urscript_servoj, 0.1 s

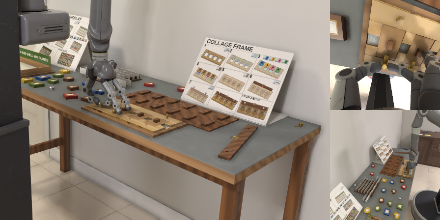R joints -2 54 1 128 48 -5 45, 418 6 31, 0 -4 -100, 3 -100 4, 12, tips 0 -20 158, 30 105 171, 0 15 160, -30 105 171. Torso joints 923. Base. Camera -802 -980 539, 82 47 -32, 51 -86 6
servoj([-0.0363, 0.9503, 0.0135, 2.2403, 0.8417, -0.0848, 0.7895])
rq_move(235)
set_thumb([0.000, -0.020, 0.158])
set_index([0.030, 0.105, 0.171])
set_middle([0.000, 0.015, 0.160])
set_ring([-0.030, 0.105, 0.171])
set_torso([0.923])
set_base([0.000, 0.000, 0.0000])

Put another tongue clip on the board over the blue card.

servoj([-0.0171, 0.9626, 0.0275, 2.2334, 0.8351, -0.0933, 0.7876])
rq_move(255)
set_thumb([0.000, -0.018, 0.157])
set_middle([0.000, 0.012, 0.158])
